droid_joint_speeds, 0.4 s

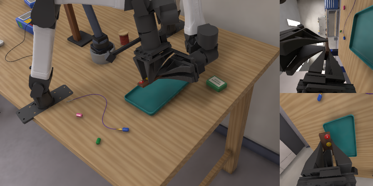R joints 50 22 80 70 101 -38, 341 -53 923, 24 -1 -97, -97 4 -24, 29. L joints 24 29 130 -68 20 75, 344 -14 914, -6 -100 -1, 23 -1 -97, 7. Camera 902 -471 1533, -60 41 -69, 64 76 -10

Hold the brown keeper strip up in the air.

[0.00, 0.00, 0.00, 0.00, 0.00, -0.01, 0.39, 0.00, 0.00, 0.00, 0.00, 0.00, 0.00, 1.00]
